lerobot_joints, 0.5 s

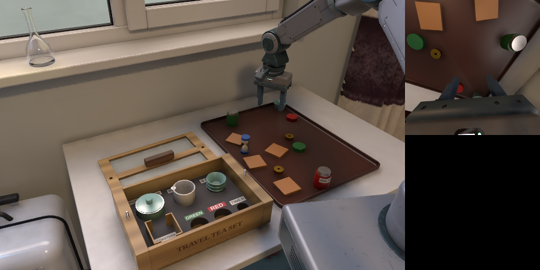R joints 10 59 30 77 -39 50 -108, 693 70 83, 8 -5 -100, 64 77 2, 65. Torso joints 532. Base. Camera -236 413 594, 83 -10 -55, -12 -99 -1
{"j1.pos": 10.0, "j2.pos": 58.9, "j3.pos": 30.4, "j4.pos": 76.7, "j5.pos": -39.1, "j6.pos": 50.3, "j7.pos": -108.0, "grip.pos": 59, "t1.pos": 532.1, "forward.pos": 0.0, "left.pos": 0.0, "turn_left.pos": 0.0}

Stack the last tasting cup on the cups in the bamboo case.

{"j1.pos": 10.6, "j2.pos": 72.8, "j3.pos": 32.3, "j4.pos": 48.3, "j5.pos": -40.1, "j6.pos": 60.8, "j7.pos": -130.3, "grip.pos": 59, "t1.pos": 532.1, "forward.pos": -0.1, "left.pos": 0.0, "turn_left.pos": 0.0}
